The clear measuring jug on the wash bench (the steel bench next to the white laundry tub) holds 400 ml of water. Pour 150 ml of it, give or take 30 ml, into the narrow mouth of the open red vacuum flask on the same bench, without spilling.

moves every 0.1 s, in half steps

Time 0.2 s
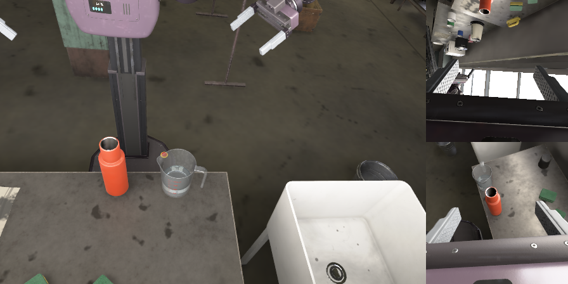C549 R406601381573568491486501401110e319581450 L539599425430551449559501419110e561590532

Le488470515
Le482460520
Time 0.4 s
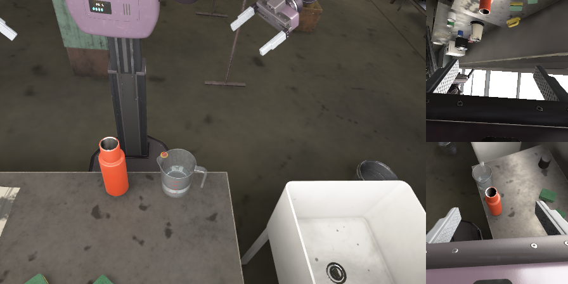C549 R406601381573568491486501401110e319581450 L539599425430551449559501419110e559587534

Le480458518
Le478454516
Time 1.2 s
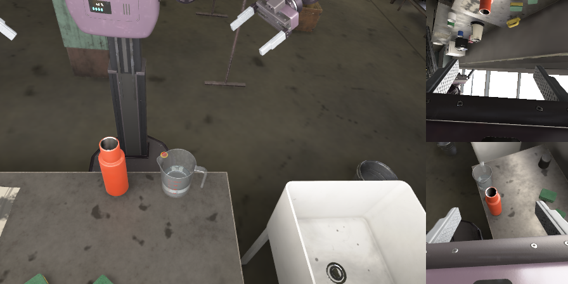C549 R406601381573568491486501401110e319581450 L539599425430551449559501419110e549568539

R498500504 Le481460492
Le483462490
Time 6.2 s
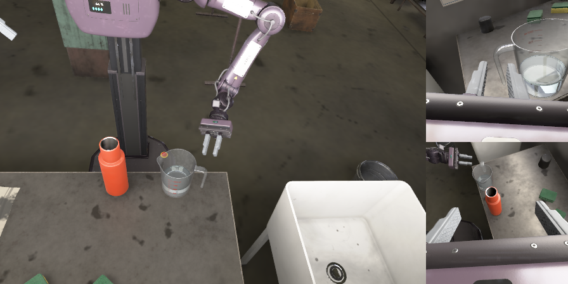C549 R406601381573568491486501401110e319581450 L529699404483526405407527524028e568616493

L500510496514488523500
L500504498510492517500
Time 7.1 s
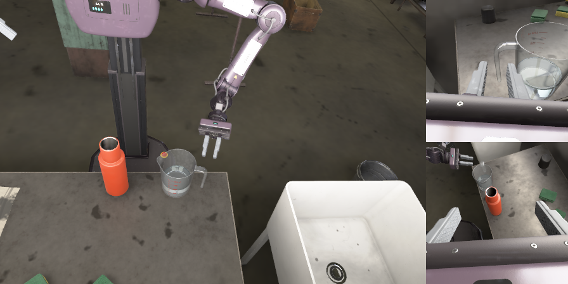C549 R406601381573568491486501401110e319581450 L529700403485531406403514520028e568615494

hold
hold
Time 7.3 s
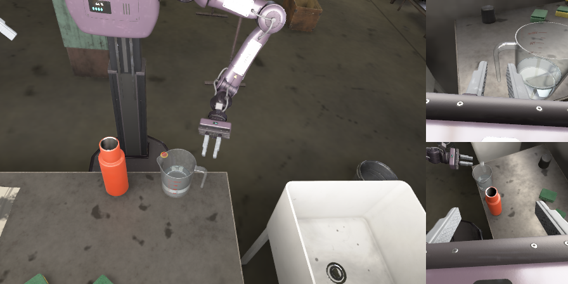C549 R406601381573568491486501401110e319581450 L529700403485531406403514520028e568615494

L500504498
L497510494500500502500
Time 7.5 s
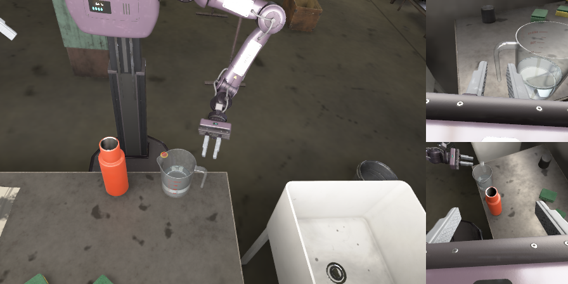C549 R406601381573568491486501401110e319581450 L529701403485531406403514520028e568615494

L497518488505496506500
L496526480507494511500
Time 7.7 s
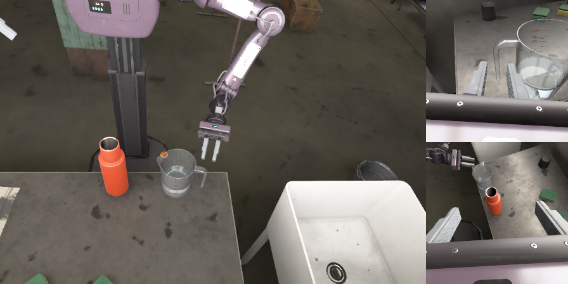C549 R406601381573568491486501401110e319581450 L529703401486533407402510518028e567616492

L495528472510492515500
L495530468512490517500
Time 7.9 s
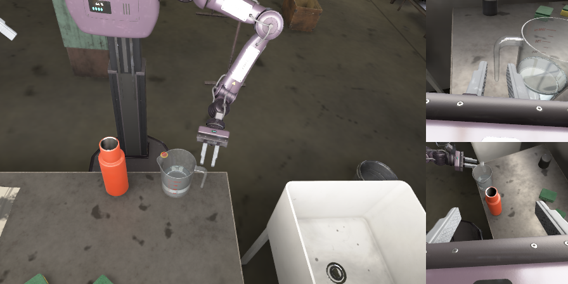C549 R406601381573568491486501401110e319581450 L528707397487535407401503515028e567619490

L492526463507492513500
L491524457505496508500e488520463
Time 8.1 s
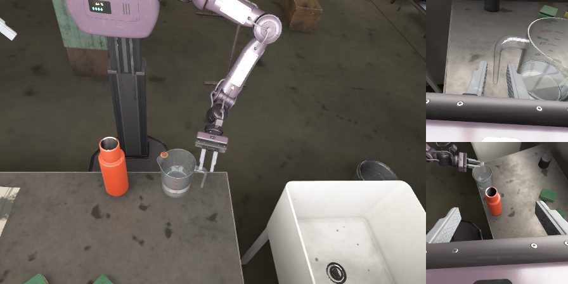C549 R406601381573568491486501401110e319581450 L527710393487537408401498513028e566621487

L494520458e488516463
L494514466500500502500
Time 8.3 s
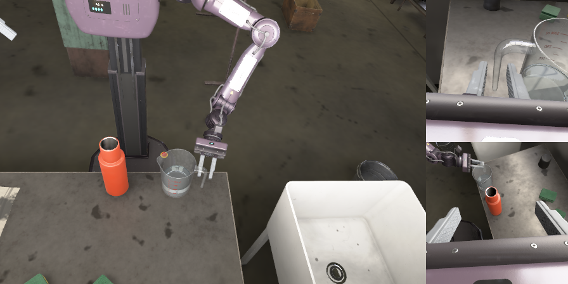C549 R406601381573568491486501401110e319581450 L527712388487538408401497513028e564623483

L496508478
L497504488
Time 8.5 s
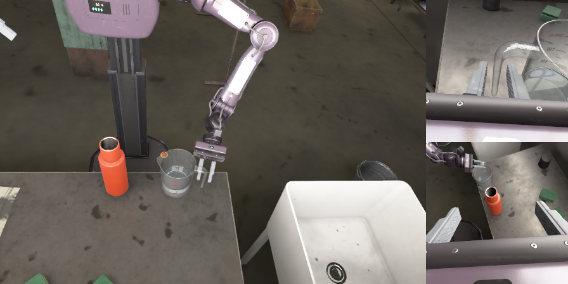C549 R406601381573568491486501401110e319581450 L527713385487537408401497513028e563624481

L500502496
hold
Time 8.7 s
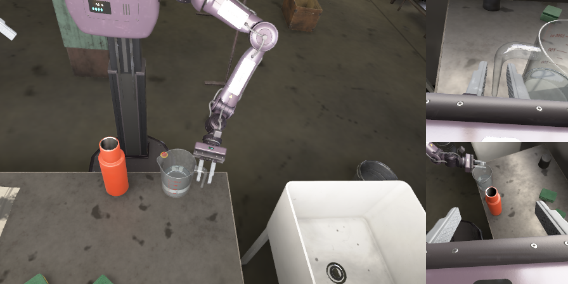C549 R406601381573568491486501401110e319581450 L527713385487537408401497513028e563625480

hold
L498498502500500498472
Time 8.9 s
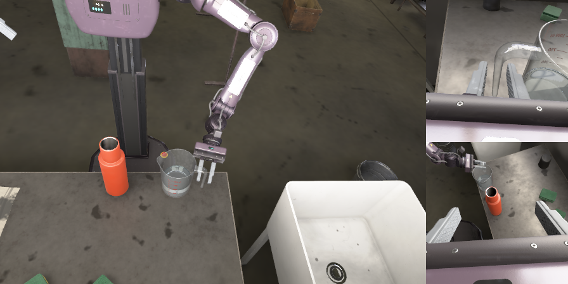C549 R406601381573568491486501401110e319581450 L527713385487537408401497513028e563625480

hold
L498498502500500500500
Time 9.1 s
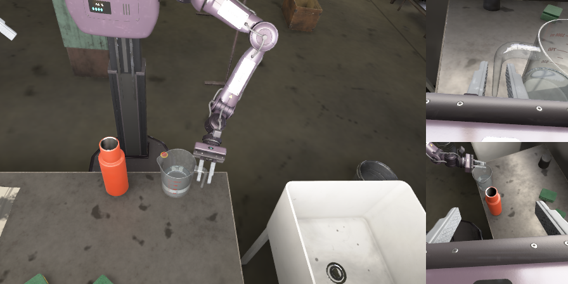C549 R406601381573568491486501401110e319581450 L527713385487537408401498513018e563625480

hold
hold
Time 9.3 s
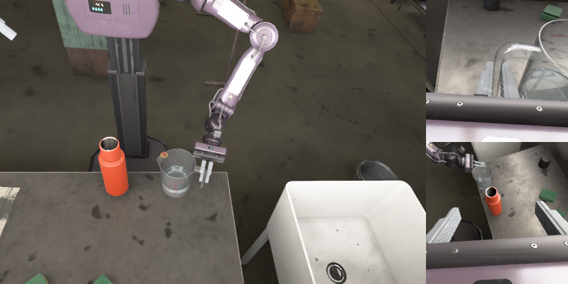C549 R406601381573568491486501401110e319581450 L527713385487537408401497513010e563625480

hold
hold
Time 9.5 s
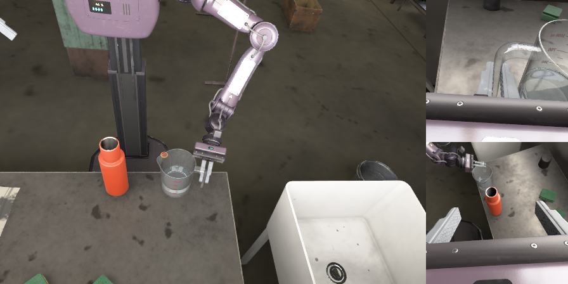C549 R406601381573568491486501401110e319581450 L527713385487537408401497513010e563625480

hold
L500492502
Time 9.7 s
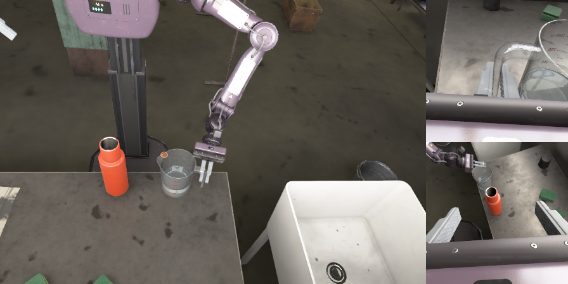C549 R406601381573568491486501401110e319581450 L527713385487537408401497513010e563625480

L500484502
L500472502
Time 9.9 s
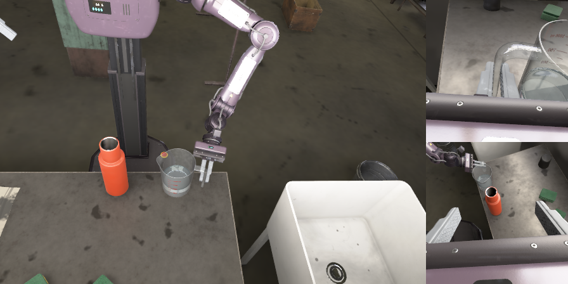C549 R406601381573568491486501401110e319581450 L527712385488538408401499513010e563624481

L498460500
L498456500
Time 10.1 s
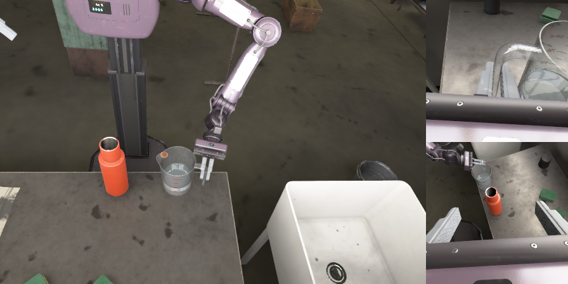C549 R406601381573568491486501401110e319581450 L527708385488538408401499513010e565622483

L498456502
L498466502
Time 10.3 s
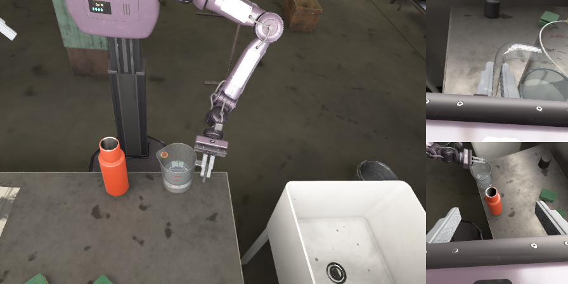C549 R406601381573568491486501401110e319581450 L527705385488538408401499513010e566619485

L498478502
L498488502
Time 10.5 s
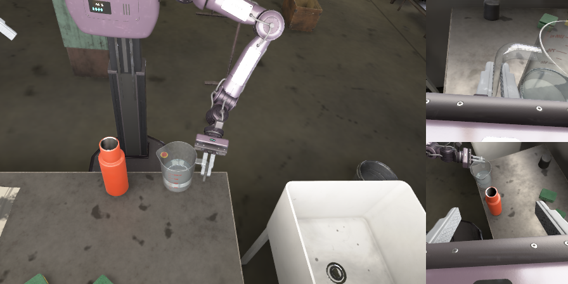C549 R406601381573568491486501401110e319581450 L527702385488538408401499513010e566618486

hold
L498496502499500506500
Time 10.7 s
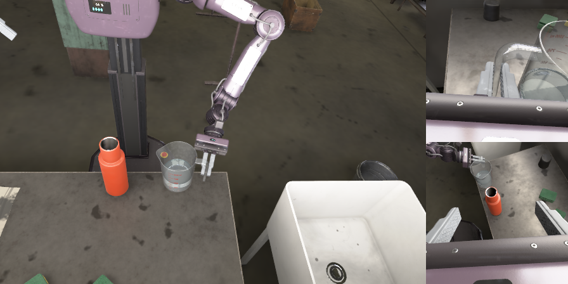C549 R406601381573568491486501401110e319581450 L527702385488538408401499513010e566618486

hold
hold
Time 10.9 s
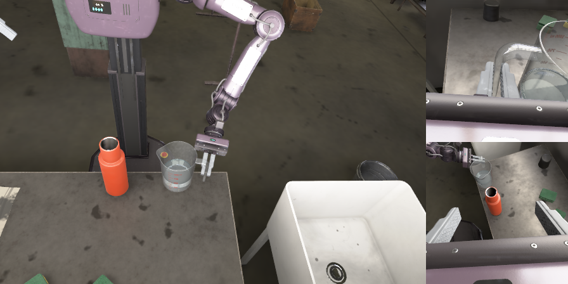C549 R406601381573568491486501401110e319581450 L527702385487537408401498513010e566618486

L498488504
L496480502500500504500
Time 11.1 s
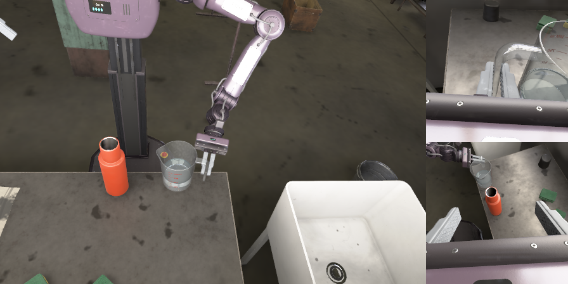C549 R406601381573568491486501401110e319581450 L527701385487537408401498513010e566618486

L492466499
L487456493498502504500
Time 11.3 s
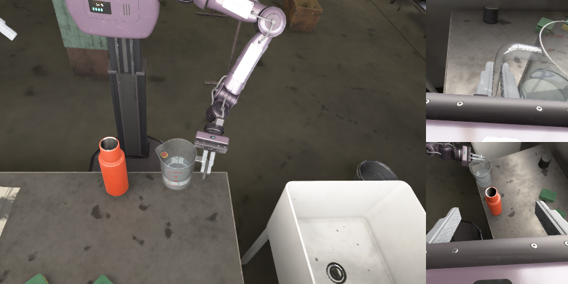C549 R406601381573568491486501401110e319581450 L526697384487538408401497513010e567616487

L478444480498508502500
L469440469498514498500
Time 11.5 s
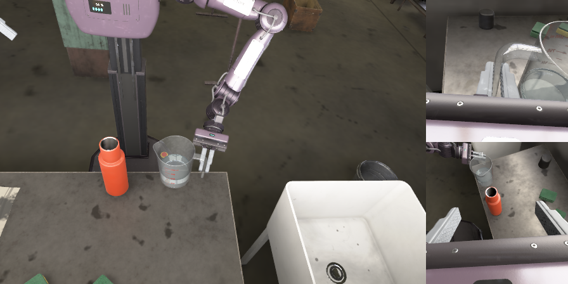C549 R406601381573568491486501401110e319581450 L523691381484537409401499517010e568614489

L461436456497520494500
L459438450497522492500
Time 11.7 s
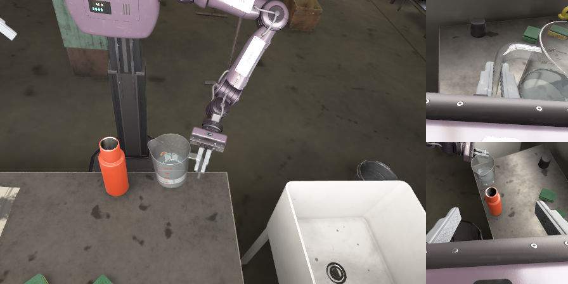C549 R406601381573568491486501401110e319581450 L519685376478537410403503525010e568612488

L456440448495524490500
L455444450495524490500e494492464
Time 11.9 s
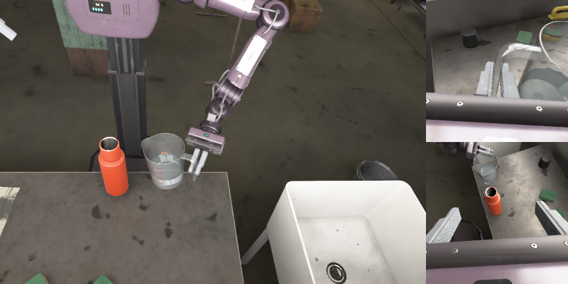C549 R406601381573568491486501401110e319581450 L514679370471537412406508534010e568611486

L455446450493524491500
L455448452493524489500
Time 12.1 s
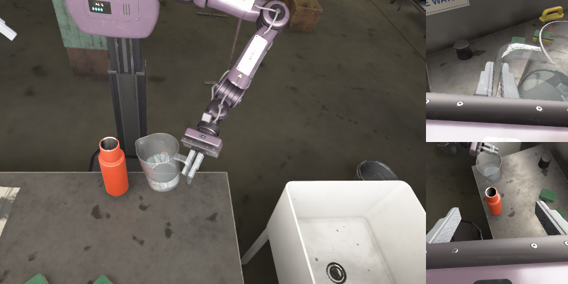C549 R406601381573568491486501401110e319581450 L509674364465536414410514542010e567610482

L453454457493522489500
L453454459491522489500
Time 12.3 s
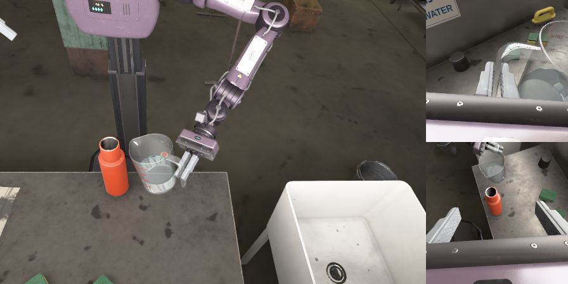C549 R406601381573568491486501401110e319581450 L505670360461536415414519548010e566610478

L452456463491522489500
L452454465491522489500
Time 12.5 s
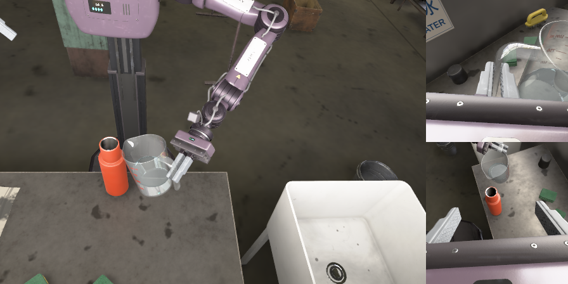C549 R406601381573568491486501401110e319581450 L500666355456535418420526554010e565610474

L452458469491522489500
L453460473489520489500e481486452
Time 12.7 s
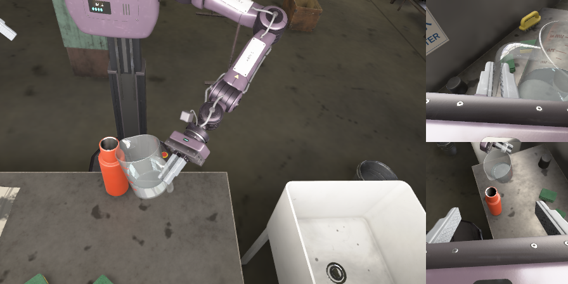C549 R406601381573568491486501401110e319581450 L493661350449534421428534561010e563609469

L451460477487520489500e481486456
L452460481487520487500e482496464
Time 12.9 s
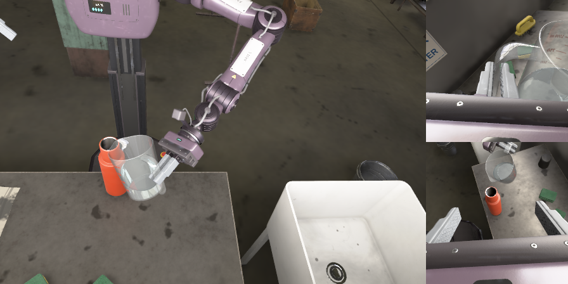C549 R406601381573568491486501401110e319582450 L489658348446533423433539563010e561607465

L455464489487518487500e482494466
R500498504 L457464494485516488500e485490471
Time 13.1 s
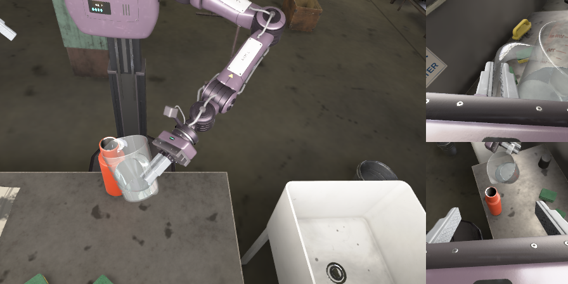C549 R406601381573568491486501401110e319582450 L483653346442532425442548566010e560606462

L462468502485514488500e488492477
L469470507485510490500e493494487
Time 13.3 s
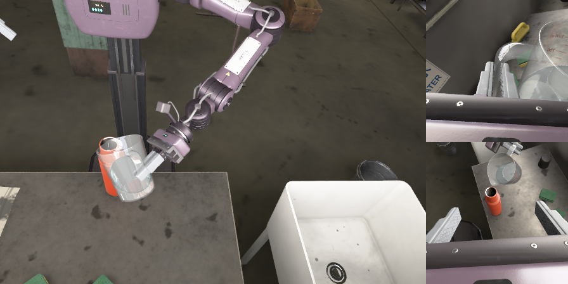C549 R406601381573568491486501401110e319582450 L479650346440531426448555565010e559605460

L479476512487506491500e498500496
L488480515489502493500
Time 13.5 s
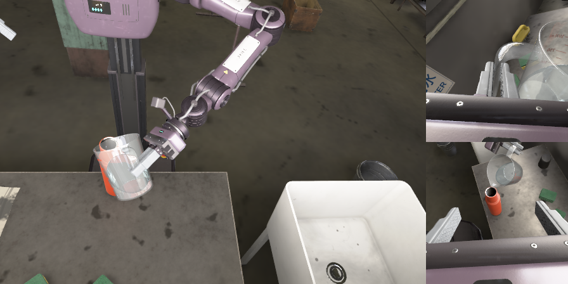C549 R406601381573568491486501401110e319581450 L477648347440529426451561563010e559605460

L493488513493500495500
L497492508496500498500
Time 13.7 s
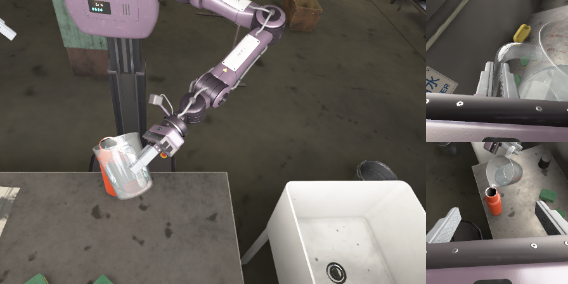C549 R406601381573568491486501401110e319581450 L476647348441529425453563562010e559605460

L499494506
L500496504500500500500
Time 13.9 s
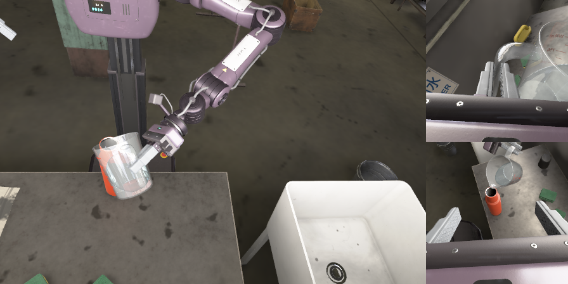C549 R406601381573568491486501401110e319581450 L476647348441528425453564561010e559605461

hold
hold
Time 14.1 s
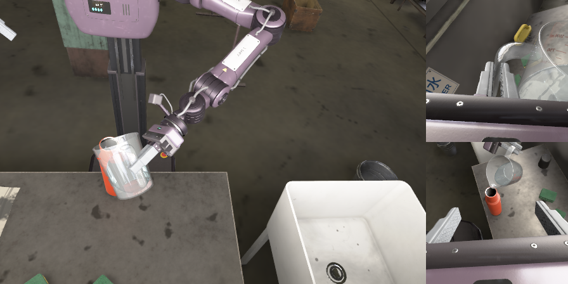C549 R406601381573568491486501401110e319581450 L476647348441529425453564561010e559605461

hold
hold
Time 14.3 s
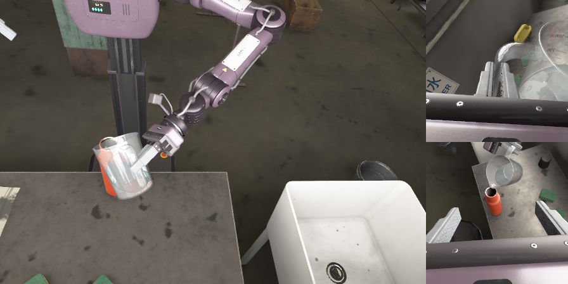C549 R406601381573568491486501401110e319581450 L476647348441528425453564561010e559605461

L501496506
hold
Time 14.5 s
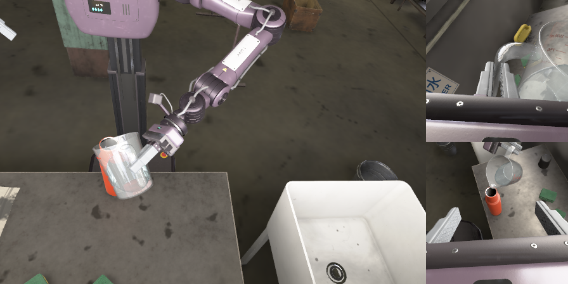C549 R406601381573568491486501401110e319581450 L476647348441528425453564561010e559605461

hold
hold
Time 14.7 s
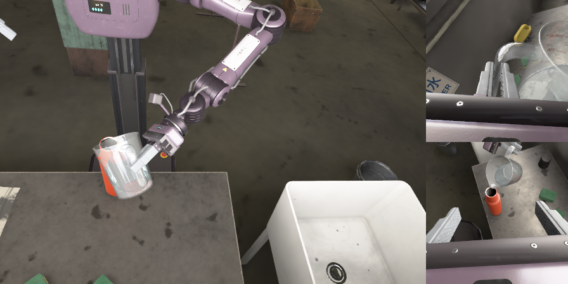C549 R406601381573568491486501401110e319581450 L476647348441528425453564561010e559605461

hold
hold
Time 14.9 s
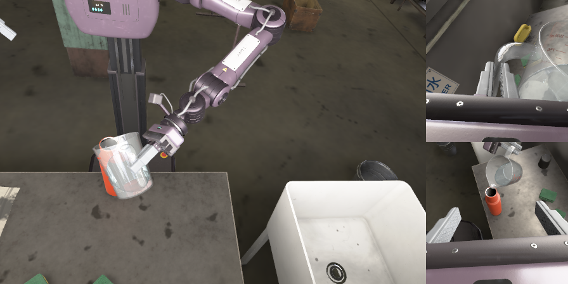C549 R406601381573568491486501401110e319581450 L476647348441528425453564561010e559605461

hold
hold
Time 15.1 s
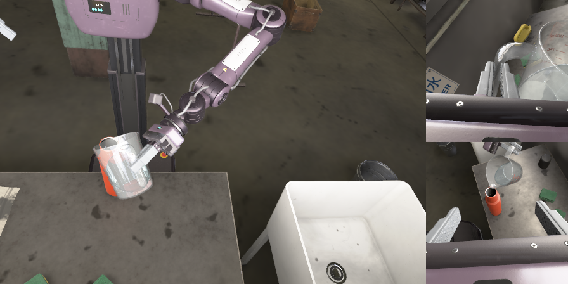C549 R406601381573568491486501401110e319581450 L476647348441528425453564561010e559605461

hold
L497490506496500498500
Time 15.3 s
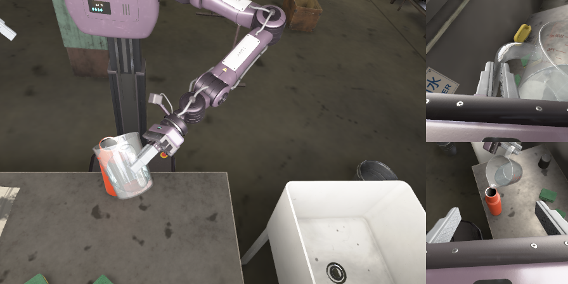C549 R406601381573568491486501401110e319581450 L476647348441528424453565561010e559605461

L495486511491500495500
L492482515487502491500
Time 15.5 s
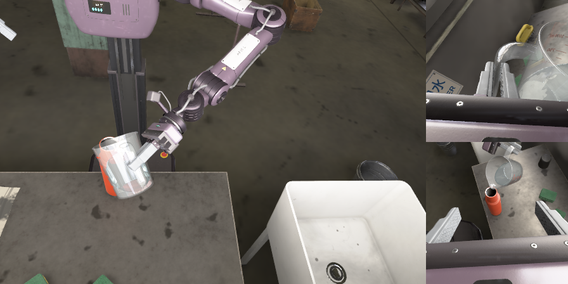C549 R406601381573568491486501401110e319581450 L475646349442527423456569558010e560605461

L488478519485502490500
L488474521483500490500
